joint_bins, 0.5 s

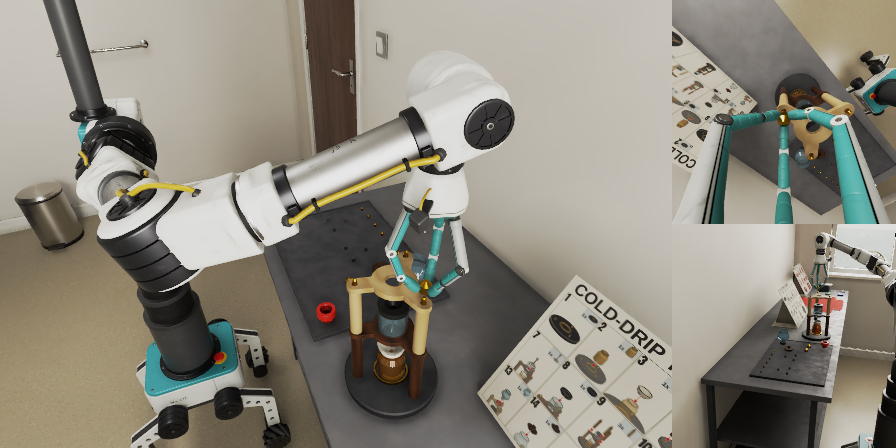R joints 135 76 -112 66 -88 109 64, 487 -603 1070, 0 0 -100, -26 96 0, 14, tips 0 -13 199, 11 7 199, -12 7 199. Torso joints 288. Base. Camera 230 -982 1497, 25 78 -57, 94 -34 -5

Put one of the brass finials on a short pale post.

127 128 128 129 128 126 128 0 128 128 128 128 128 128 128 128 128 128 128 128 128
